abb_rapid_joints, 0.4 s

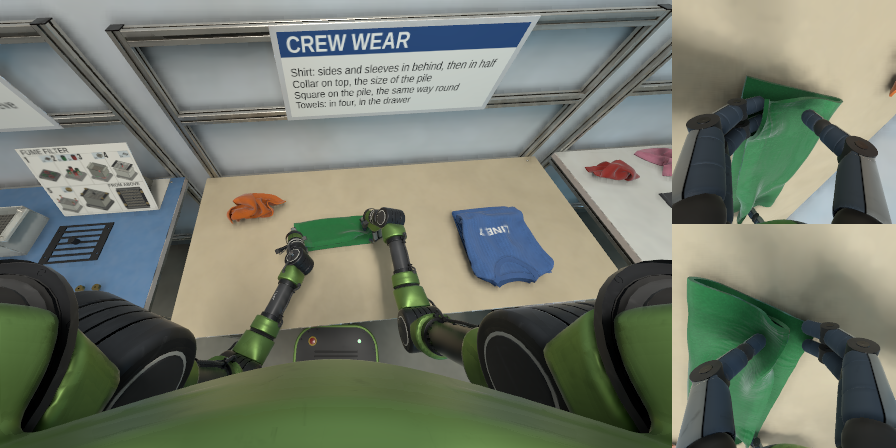R joints -5 5 86 22 -56 145, 550 -144 829, 0 0 -100, -83 -55 0, 39, tips 0 -29 145, 12 28 147, -12 28 146. L joints -20 -12 96 -58 -41 -103, 508 155 831, 42 4 -91, 83 38 40, 39, tips 0 28 145, 12 -28 146, -12 -28 147. Torso joints 715. Base. Head 0 60. Camera 99 0 1703, 50 0 -87, 0 -100 0
T_ROB_R: MoveAbsJ [-5.2,4.6,86.2,21.8,-56.1,144.9], vmax, fine, tool0;
T_ROB_R: g_MoveTo 39.4;
T_ROB_R: Set_thumb [0.0,-28.9,145.1];
T_ROB_R: Set_index [11.5,27.6,146.5];
T_ROB_R: Set_middle [-11.5,27.5,146.2];
T_ROB_L: MoveAbsJ [-20.3,-12.5,95.7,-58.1,-40.9,-102.6], vmax, fine, tool0;
T_ROB_L: g_MoveTo 39.3;
T_ROB_L: Set_thumb [0.0,28.4,145.2];
T_ROB_L: Set_index [11.5,-28.4,146.2];
T_ROB_L: Set_middle [-11.5,-27.6,147.1];
Set_torso [714.7];
Set_base [0.0,0.0,0.0];
Set_head [0.0,60.2];

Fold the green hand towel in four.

T_ROB_R: MoveAbsJ [-5.2,4.3,92.6,20.4,-61.7,147.5], vmax, fine, tool0;
T_ROB_R: g_MoveTo 38.8;
T_ROB_R: Set_thumb [0.0,-28.7,145.1];
T_ROB_R: Set_index [11.5,27.3,146.5];
T_ROB_R: Set_middle [-11.5,27.2,146.2];
T_ROB_L: MoveAbsJ [-20.2,-13.5,102.5,-52.9,-44.1,-109.6], vmax, fine, tool0;
T_ROB_L: g_MoveTo 41.0;
T_ROB_L: Set_thumb [0.0,28.5,145.2];
T_ROB_L: Set_index [11.5,-29.7,146.6];
T_ROB_L: Set_middle [-11.5,-27.6,146.1];
Set_base [-0.1,0.2,0.0];
